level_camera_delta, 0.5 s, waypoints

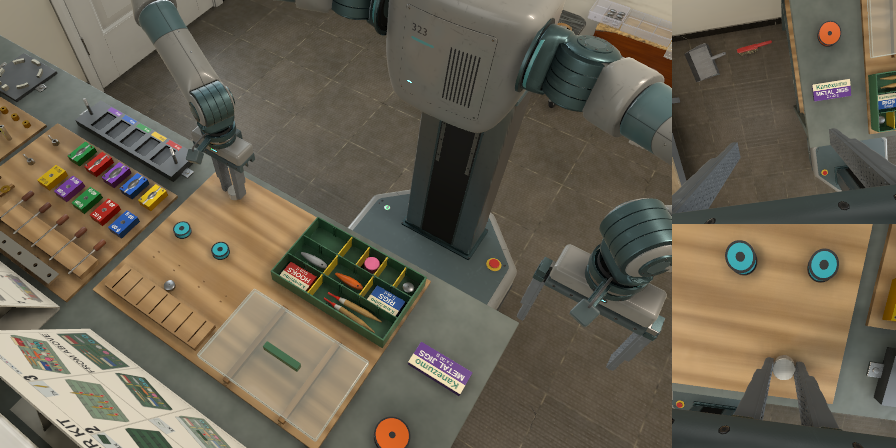R -247 1019 816, 0 100 0, -82 0 57, 31. L 333 794 355, 0 100 0, -82 0 57, 128. Base. Camera 1053, -1 82 57, 100 1 0

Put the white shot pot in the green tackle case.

R504462498499499500495 L500501499500500500500 B500500500
